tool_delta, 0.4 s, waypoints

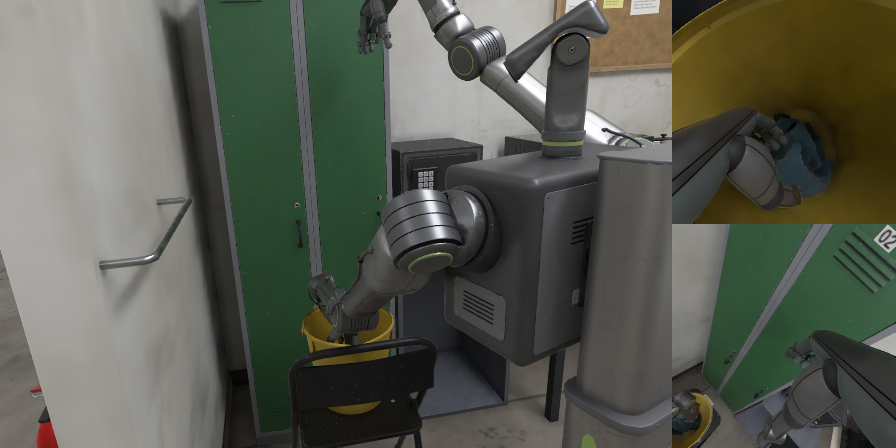R 116 -108 1352, 0 100 0, -46 0 89, 114, tips 18 -13 147, 25 124 148, 5 125 149, -15 125 145, -33 123 122. L -39 820 1228, -26 89 -38, -73 -44 -52, 68, tips 18 -13 148, 25 -98 149, 5 -98 149, -15 -99 145, -33 -102 130. Camera 1400, -2 29 96, 100 6 0

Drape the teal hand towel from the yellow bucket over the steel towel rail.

R500500500500500500500 L488477553503492499495t500496500i500504500m500503500r500503500l500502500
